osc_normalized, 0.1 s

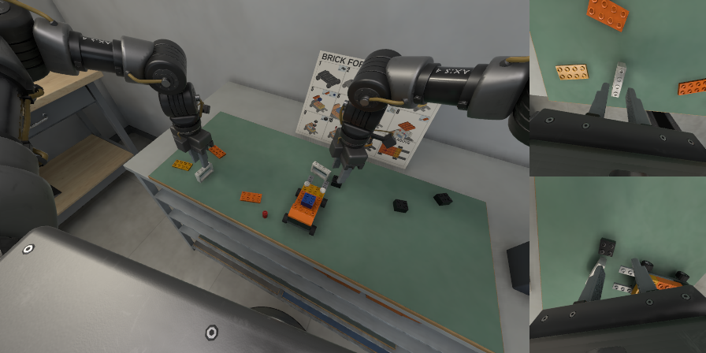R 569 -48 102, -1 0 -100, -92 -39 1, 46. L 480 361 95, -1 0 -100, -25 -97 0, 29. Base. Head 19 52. Camera 121 25 584, 59 20 -78, 33 -94 0

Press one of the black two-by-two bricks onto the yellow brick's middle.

[0.024, -0.011, -0.015, -0.002, 0.000, -0.107, 0.16, 0.000, 0.000, 0.000, 0.000, 0.000, 0.000, 0.47, 0.000, 0.000, 0.000, 0.000, 0.000]
